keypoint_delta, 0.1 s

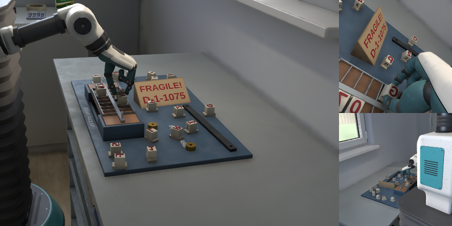R -110 459 1164, 1 100 0, 96 -1 28, 10, tips 18 28 124, 15 61 126, 7 45 63, -10 43 56, -22 42 50. Base. Camera 548, 2 41 91, 100 -5 0

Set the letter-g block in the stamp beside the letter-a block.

R500507500509499502490499497t500515496i503484495r500500500l500500500 B500500500
